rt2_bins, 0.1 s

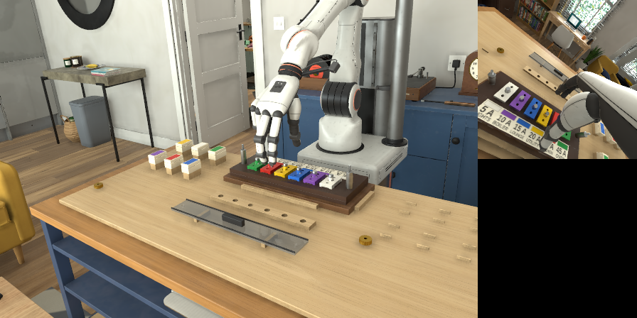R 496 41 960, 0 0 -100, 100 1 0, 122, tips 21 -6 176, 33 136 179, 9 138 178, -14 57 94, -31 55 85. Base. Camera 1372 619 1358, -71 -60 -37, -62 78 -7

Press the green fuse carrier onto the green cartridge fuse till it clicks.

0 126 111 135 128 128 128 56 128 128 128 128 124 128 128 125 128 128 128 128 128 128 128 128 128 128
